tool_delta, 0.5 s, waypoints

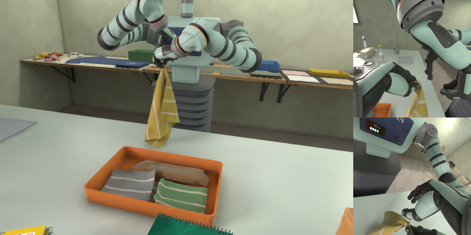R -32 109 879, -13 99 10, 90 7 43, 24, tips 12 21 104, 18 58 105, 3 58 106. L -44 128 832, -5 67 74, 100 0 7, 0, tips 15 -40 102, 19 -45 105, 6 -43 105. Base. Camera 470, 1 37 93, 100 -3 0

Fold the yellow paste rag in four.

R511491480499500509506t500497500i500503500m500503500 L501502499500500499500t503472482i497522488m498509495 B500500500
